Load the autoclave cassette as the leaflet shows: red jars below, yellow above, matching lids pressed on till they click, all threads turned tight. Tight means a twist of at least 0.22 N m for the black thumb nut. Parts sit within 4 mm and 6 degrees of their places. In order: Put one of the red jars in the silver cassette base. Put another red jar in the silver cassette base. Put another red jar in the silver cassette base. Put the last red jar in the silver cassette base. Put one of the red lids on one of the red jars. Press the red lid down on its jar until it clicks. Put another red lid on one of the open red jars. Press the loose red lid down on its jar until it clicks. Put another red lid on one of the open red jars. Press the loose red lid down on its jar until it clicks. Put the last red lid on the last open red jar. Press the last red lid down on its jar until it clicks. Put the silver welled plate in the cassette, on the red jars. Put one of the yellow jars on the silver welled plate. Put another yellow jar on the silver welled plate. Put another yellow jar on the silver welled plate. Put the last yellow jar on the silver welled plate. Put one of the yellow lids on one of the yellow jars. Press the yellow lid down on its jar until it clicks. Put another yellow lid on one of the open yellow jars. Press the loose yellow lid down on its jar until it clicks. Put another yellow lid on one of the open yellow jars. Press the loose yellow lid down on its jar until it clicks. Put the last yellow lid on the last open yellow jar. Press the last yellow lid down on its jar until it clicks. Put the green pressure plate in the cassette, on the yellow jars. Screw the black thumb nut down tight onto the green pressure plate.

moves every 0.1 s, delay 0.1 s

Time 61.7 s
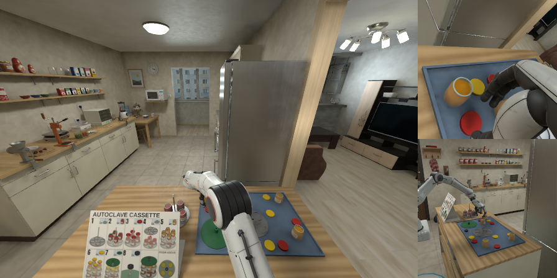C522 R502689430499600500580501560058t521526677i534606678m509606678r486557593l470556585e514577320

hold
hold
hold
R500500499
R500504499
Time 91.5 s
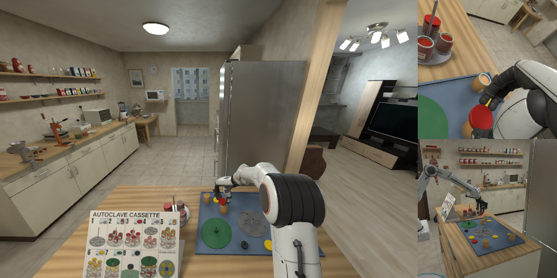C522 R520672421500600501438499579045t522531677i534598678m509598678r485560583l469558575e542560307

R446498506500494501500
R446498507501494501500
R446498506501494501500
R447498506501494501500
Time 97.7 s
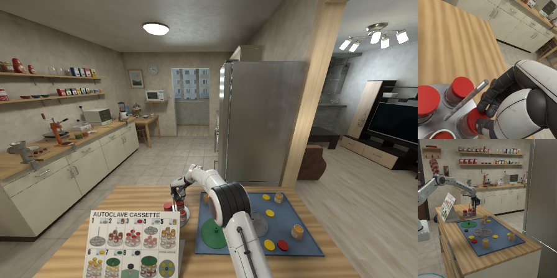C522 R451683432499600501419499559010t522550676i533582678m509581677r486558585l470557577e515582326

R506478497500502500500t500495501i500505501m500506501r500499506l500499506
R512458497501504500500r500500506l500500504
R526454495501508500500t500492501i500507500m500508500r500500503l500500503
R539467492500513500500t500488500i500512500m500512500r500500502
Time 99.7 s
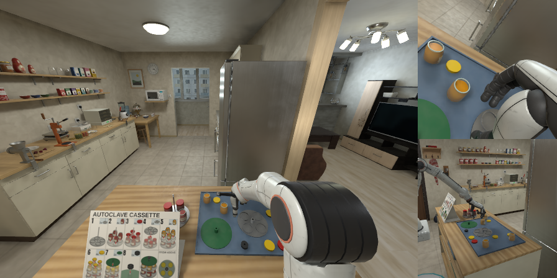C522 R543675404499600501522499597059t522526677i533607678m509607678r486557594l470556584e539550288

R550508476500519499500
R550507476499519499500
R550508474499519498500
R548507474499519498500
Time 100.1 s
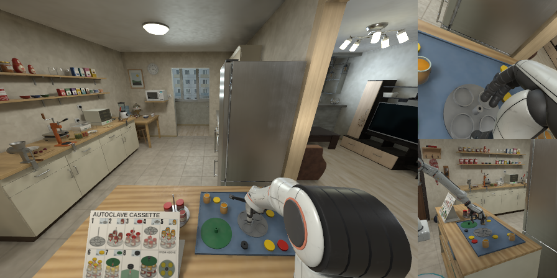C522 R564678394499600501549499587059t522527677i533607678m509607678r486557594l470556584e542549284

R548507473499519499500
R547507473499519499500
R547508471499519498500
R546509471499519498500
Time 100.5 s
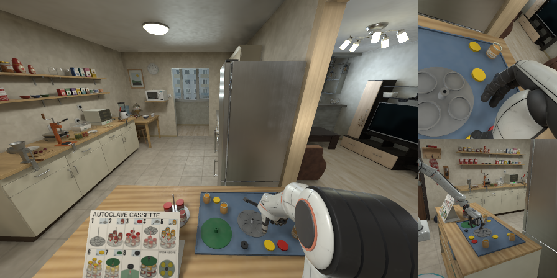C522 R584682383499600501571500570059t522526677i533607678m509607678r486557594l470556584e545548282

R541511473500517499500
R533513478500514499500
R520516486499509499500
R507517495
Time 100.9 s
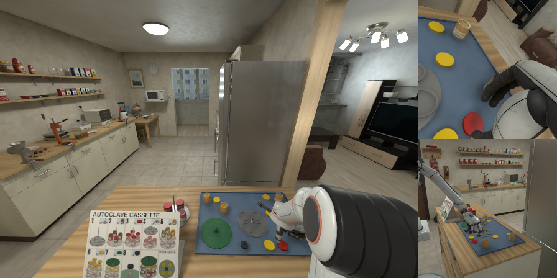C522 R600687372499600502585500552059t522527677i533607678m509607678r486557594l470555584e548549282

R501511499
R500503500
hold
R500500499500500499500
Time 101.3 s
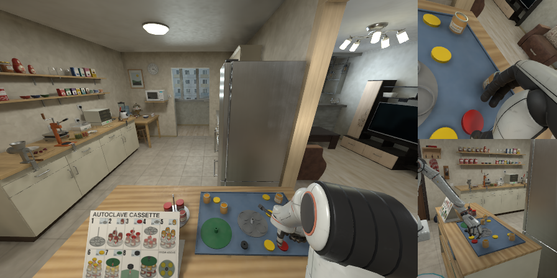C522 R601691372500600501586500551059t522526677i533607678m509607678r486557594l470555584e550550286

hold
hold
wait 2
R499500500
hold
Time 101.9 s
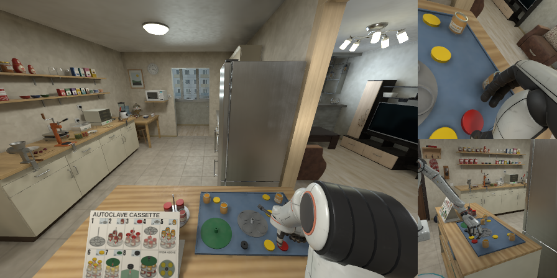C522 R601691372501600501586499551059t522526677i533607678m509607678r486557594l470555584e550550286

hold
hold
R500505499
R500511499
R500516500
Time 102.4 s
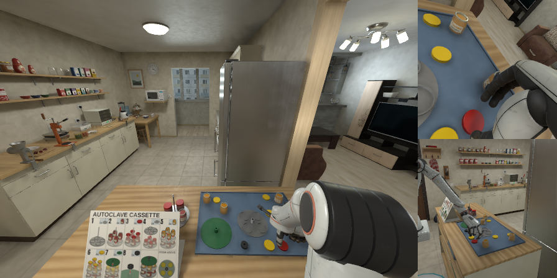C522 R601692372501600501586499551059t522526677i533607678m509607678r486557594l470555584e550550287

R500517500
R500516500
R500513499t500504500i500497500m500497500
R500507499t500506500i500495500m500495500
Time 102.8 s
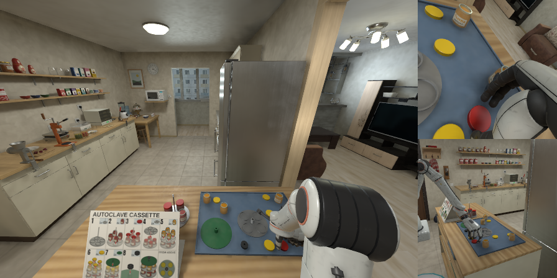C522 R601699372501600500586499551059t522526677i533607678m509607678r486557594l470555584e553553293

R500503499i500495500m500495500
R500502499t500505500i500495500m500495500
R500502499500500500500t500505500i500495500m500495500
Rt500506500i500494500m500495500
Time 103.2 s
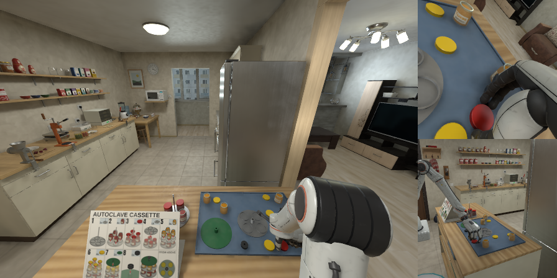C522 R601701373500600501586499551051t521529677i533602678m509601678r486557594l470555584e553554294

Rt500501500i500494500m499500500
R500501499i500494500m500501500
R499494499t500506499i500498499m500498499
R496485499t501510498i500498499m500496499r500501496l501501497
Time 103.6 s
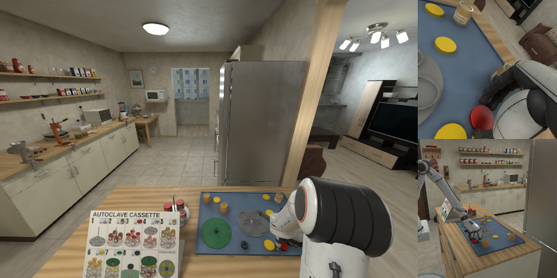C522 R601701373500600501586499551048t521529677i534597679m509599678r486557594l470555584e553554294

R488471502500499500500r500500496l501501496
R478463505500498500500i499496499r500500496
R466465509500497500500t500506499m500496499r500500496l500501497
R457473511500497500500r500500496l500501497
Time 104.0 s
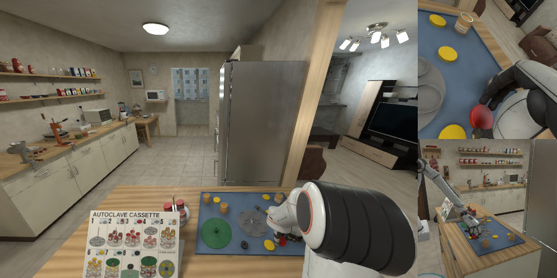C522 R596690373500600501585499552045t521532677i534598678m509598678r486557590l470556581e548550286

R452481513499497500500r500501496l500501497
R449487514499496501500r499501497l500501497
R448492514499496502500
R448495514500496501500t501507499r499502498
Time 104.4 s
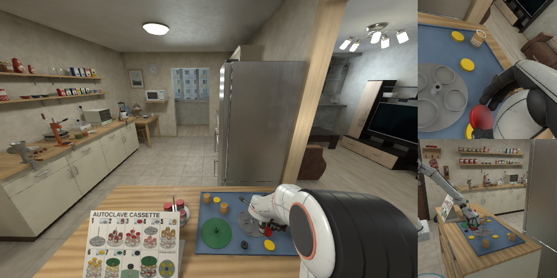C522 R576681379501600501583498556045t521531677i534598678m509598678r486558585l469558577e542548280

R448496514500496501500
R448496514500496501500
R449496514500496502500
R448496514500495502500
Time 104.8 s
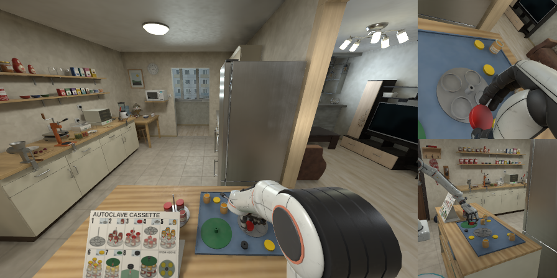C522 R554679385501600501580498560045t521531677i534598678m509598678r486559583l469558576e537548283

R448495514499495501500
R449496513499496501500
R449496514500496502500
R449496514500496501500
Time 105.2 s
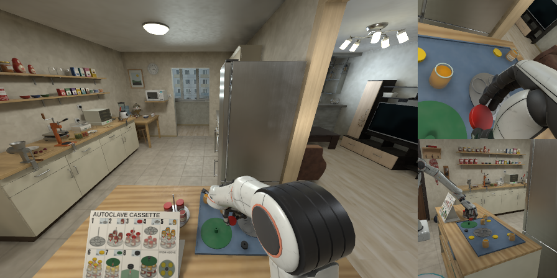C522 R531677392501600500576499565045t521531677i534598678m509598678r486559583l469558576e531550288

R449495514500496501500
R449495513500496501500
R450495513500496501500
R450496514500496502500
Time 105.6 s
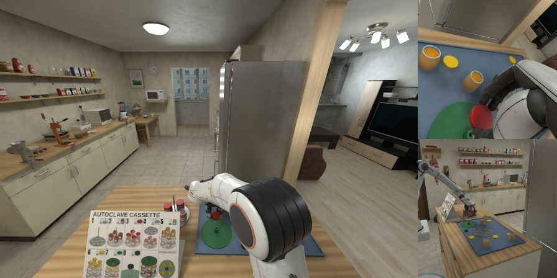C522 R508676398501600500572499569045t521531677i534598678m509598678r486559583l469558576e523554293

R450496514501496502500
R451495513501496501500
R450495513500496501500
R450495513500496501500
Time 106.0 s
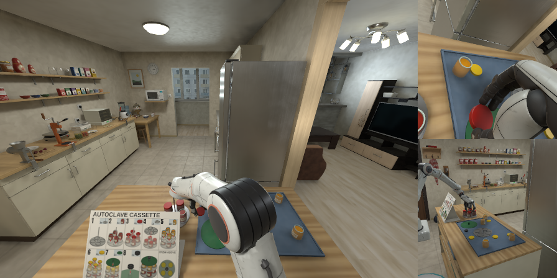C522 R486674404500600500568500573045t521531677i534598678m509598678r486559583l469558576e514560299

R452496513500496501500
R455496512501496501500
R468501509
R483505505501498501500
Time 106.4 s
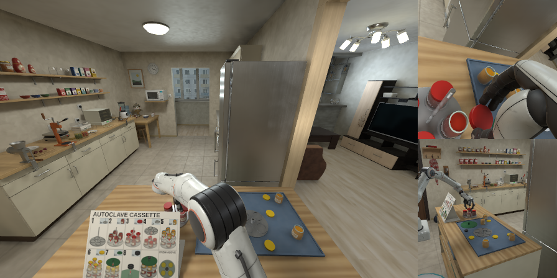C522 R464673410500600500564500577045t521531677i534598678m509598678r486559583l469558576e504568305

R494505501
hold
hold
hold
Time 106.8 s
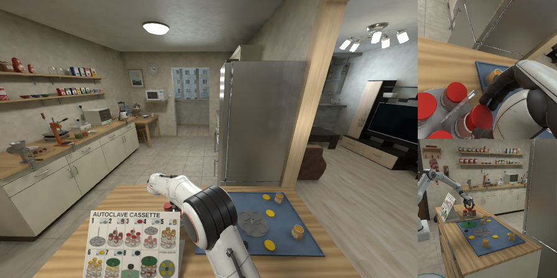C522 R459674412500600500563500578045t522531677i534598678m509598678r486559583l469558576e501571307

hold
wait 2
R502498499
hold
Rt499507499l501500499
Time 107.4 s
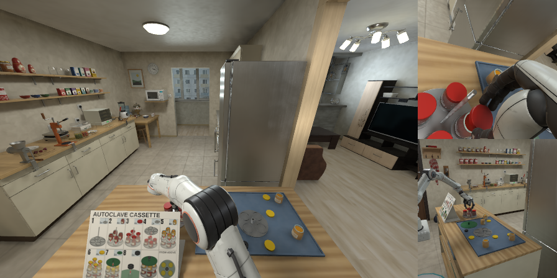C522 R460674412499600501563500578045t522531677i534598678m509598678r486559583l469558576e502570307

hold
hold
R501502500
R502507500
